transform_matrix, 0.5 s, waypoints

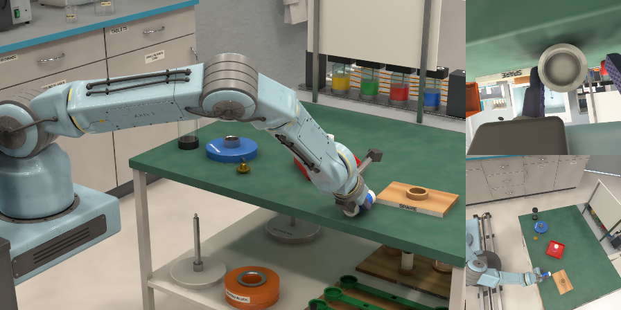R 600 -438 23, 71 -3 -71, 4 100 0, 61. Base. Camera -799 -1170 762, 73 57 -37, 61 -79 -2
matrix: -0.707 0.043 0.706 0.600 0.027 0.999 -0.033 -0.438 -0.707 -0.005 -0.707 0.023; gripper: 0.061
base: 0.000 0.000 0.000

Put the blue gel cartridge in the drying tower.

matrix: -0.706 0.042 0.707 0.602 0.026 0.999 -0.034 -0.435 -0.708 -0.006 -0.706 0.021; gripper: 0.062
